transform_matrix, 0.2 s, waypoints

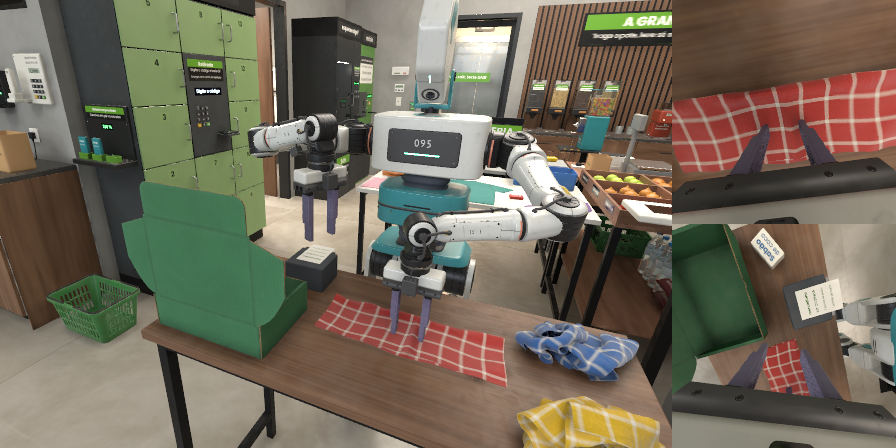R 428 -179 202, 0 0 -100, -91 41 0, 60. L 470 76 14, 0 0 -100, 1 100 0, 54. Base. Camera 1186 205 558, -85 -38 -36, -42 91 2
right matrix: -0.407 -0.914 0.001 0.428 -0.914 0.407 -0.002 -0.179 0.002 -0.002 -1.000 0.202; gripper: 0.060
left matrix: -1.000 0.009 0.003 0.470 0.009 1.000 0.000 0.076 -0.003 0.000 -1.000 0.014; gripper: 0.054
base: 0.000 0.000 0.000

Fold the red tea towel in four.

right matrix: -0.407 -0.914 0.000 0.428 -0.914 0.407 -0.002 -0.179 0.002 -0.001 -1.000 0.202
left matrix: -1.000 0.009 0.003 0.470 0.009 1.000 0.001 0.077 -0.003 0.001 -1.000 0.010; gripper: 0.047
